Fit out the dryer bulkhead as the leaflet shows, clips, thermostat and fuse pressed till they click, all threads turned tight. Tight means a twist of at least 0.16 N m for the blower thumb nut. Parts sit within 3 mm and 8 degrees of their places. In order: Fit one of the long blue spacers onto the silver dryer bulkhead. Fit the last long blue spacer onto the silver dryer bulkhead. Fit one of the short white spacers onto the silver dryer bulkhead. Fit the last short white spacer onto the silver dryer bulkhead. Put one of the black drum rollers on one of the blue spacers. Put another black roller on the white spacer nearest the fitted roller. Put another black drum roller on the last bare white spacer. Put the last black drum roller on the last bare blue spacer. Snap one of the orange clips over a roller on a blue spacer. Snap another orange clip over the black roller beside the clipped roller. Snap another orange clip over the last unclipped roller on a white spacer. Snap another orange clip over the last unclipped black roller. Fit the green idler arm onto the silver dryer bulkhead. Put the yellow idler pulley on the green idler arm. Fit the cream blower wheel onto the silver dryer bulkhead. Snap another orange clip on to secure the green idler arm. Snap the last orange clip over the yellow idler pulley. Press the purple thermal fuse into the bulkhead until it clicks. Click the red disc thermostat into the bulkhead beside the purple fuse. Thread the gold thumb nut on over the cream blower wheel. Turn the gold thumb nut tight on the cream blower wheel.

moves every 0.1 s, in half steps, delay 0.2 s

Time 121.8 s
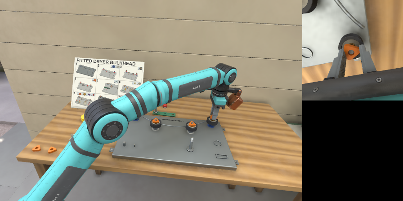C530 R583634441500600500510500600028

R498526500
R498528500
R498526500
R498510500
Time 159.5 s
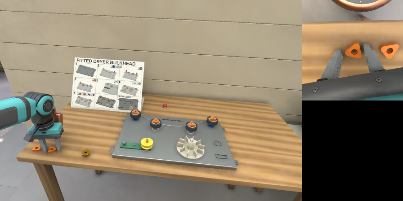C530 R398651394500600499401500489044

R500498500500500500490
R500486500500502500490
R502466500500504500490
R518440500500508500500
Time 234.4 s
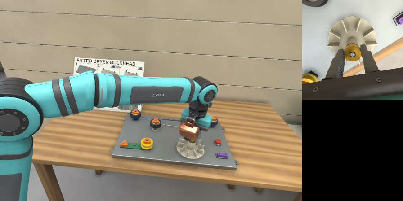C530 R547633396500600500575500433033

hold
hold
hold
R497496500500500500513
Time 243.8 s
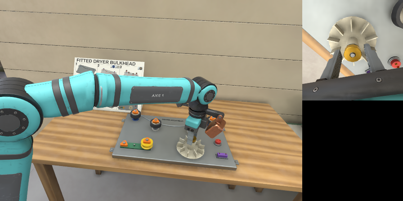C530 R547633396500600500535500594046

R496494500500370500500
R496496499500368500500
R498496499500368500500
R498496499500370500500
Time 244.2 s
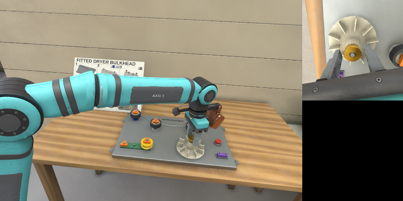C530 R547633396500600500457500590046

R499496499500370500500
R497496500500370500500
R497496499500368500500
R498496498500370500500
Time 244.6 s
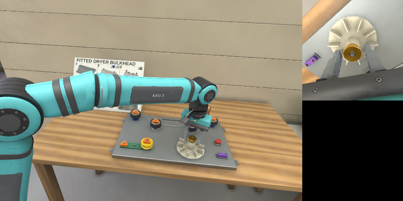C530 R547633396500600500405500531046

R498496498500370500500
R498496500500370500500
R498496499500370500500
R497496501500376500500
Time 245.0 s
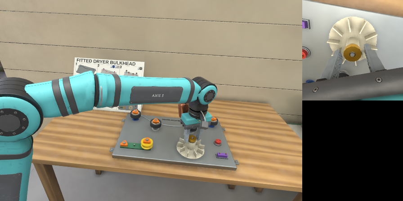C530 R547633396500600500417500444046

R497496500500414500500
R497494499500456500500
hold
hold
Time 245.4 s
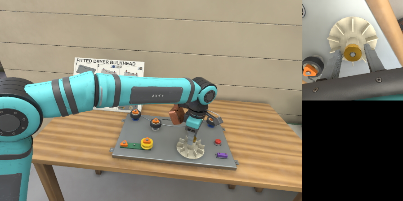C530 R547633397500600500460500409046

hold
R497496499500502500495
hold
R497496499500500500495
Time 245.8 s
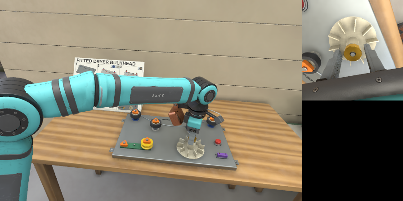C530 R547633396500600500462500408044

hold
R497496499500500500495
hold
R497496499500500500495
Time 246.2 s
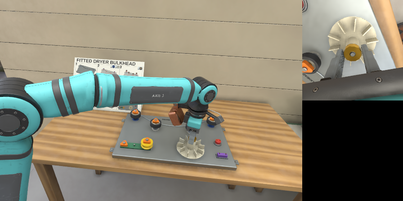C530 R547633396500600500462500408033

hold
R497496499500508500500
R497496499500544500500
R497496499500586500500
R497496499500618500500
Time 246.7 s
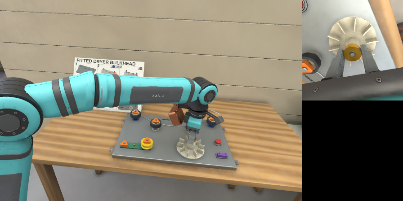C530 R547633396500600500459500409033

R497496500500628500500
R497496500500630500500
R498496499500630500500
R498496499500630500500
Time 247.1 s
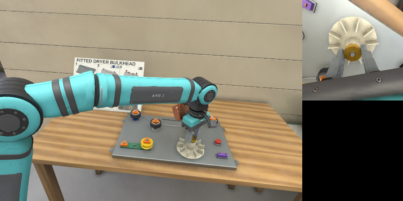C530 R547633396500600500410500456033

R498496500500630500500
R498496500500630500500
R498496499500630500500
R497496499500630500500
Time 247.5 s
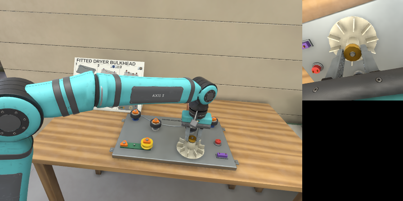C530 R547633396500600500406500534033

R497496500502630499500
R497496500501630499500
R496496500500630500500
R496496499500630500500
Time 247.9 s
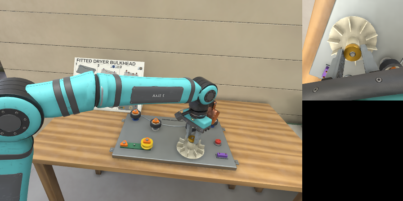C530 R547633396500600500459500591033

R496496500500630500500
R496496500500630500500
R496496501500630500500
R497496499500630500500
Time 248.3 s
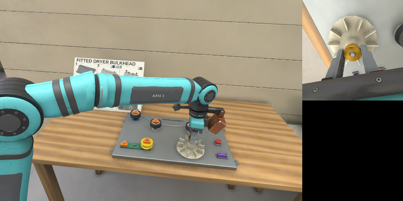C530 R547633396500600500537500593033

R497496500502630499500
R497496500501630498500
R497496501500630500500
R498496501500630500500
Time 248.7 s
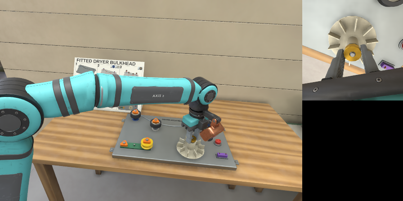C530 R547633396500600500592500539033

R498496500500630500500
R498496498500630500500
R498496499502624499500
R497496499502588499500
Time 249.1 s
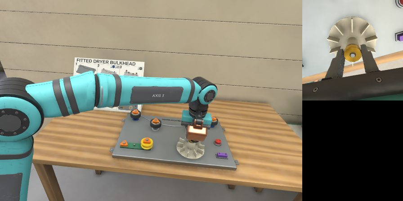C530 R547633397500600500592500461032

R496496498
hold
R496496499500502500500
hold
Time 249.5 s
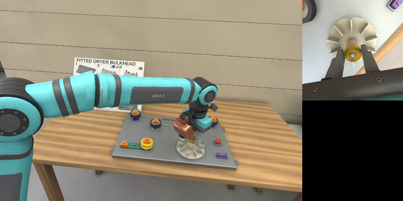C530 R547633396500600500564500423033

R496496499500500500512
hold
hold
hold
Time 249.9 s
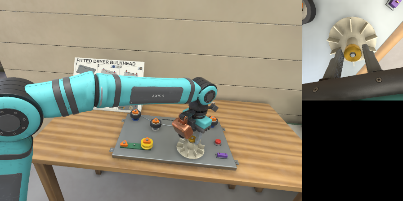C530 R547633396500600500564500423045

R498494499
R498480499
R498460499
R497432500
R497410500500500500525
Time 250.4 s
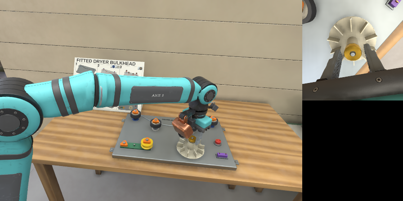C530 R547631396500600500564500423045

R497396500
R498392499
R498402499
R498418499
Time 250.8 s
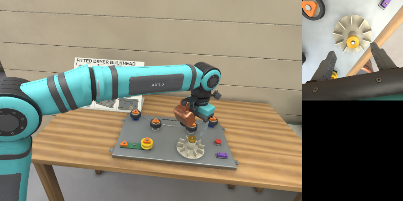C530 R547614397500600500564500423070

R497440500
R497458500
R496474499
hold
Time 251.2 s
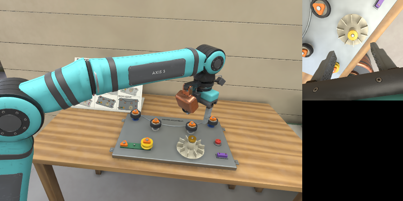C530 R547603397500600500564500423070

hold
hold
hold
hold
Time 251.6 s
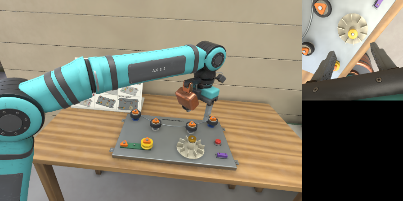C530 R547602396500600500564500423070

hold
hold
hold
hold
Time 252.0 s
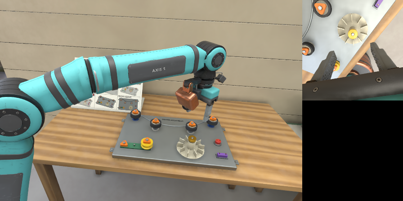C530 R547602396500600500564500423070

hold
hold
hold
hold
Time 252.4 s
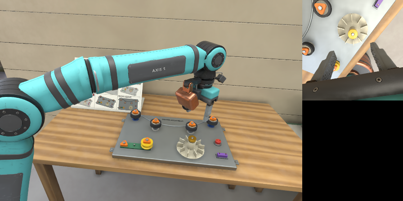C530 R547602396500600500564500423070

done
